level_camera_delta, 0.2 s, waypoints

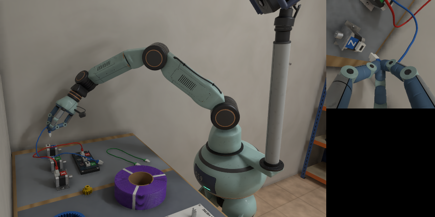R -455 412 984, -48 74 -47, -59 -67 -46, 0, tips 0 -7 146, 6 2 147, -5 2 147. Base. Camera 552, 2 29 96, 100 -6 0

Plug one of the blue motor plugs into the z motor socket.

R490515505500509501528t500520487i472485476m529485477 B500500500
